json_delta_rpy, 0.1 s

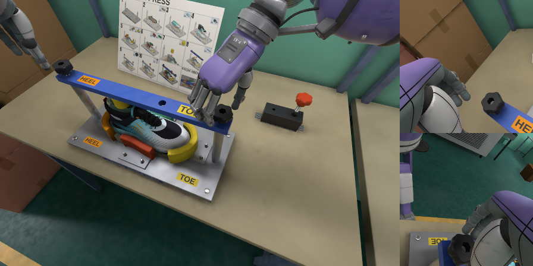R 407 -44 223, 0 0 -100, -57 82 0, 52, tips 15 13 124, 21 80 126, 4 81 125, -12 80 122. L 513 333 280, 9 8 -99, -73 -67 -12, 51, tips 15 -14 124, 21 -80 125, 4 -80 125, -12 -81 122. Base. Head 0 54. Camera 162 0 493, 58 0 -81, 0 -100 0

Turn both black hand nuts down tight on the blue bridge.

{"right": {"grip": 0.55}, "left": {"position": {"x": 7.0, "y": 1.0, "z": -1.7}, "rotation": {"roll": -0.5, "pitch": 0.8, "yaw": 4.4}}}
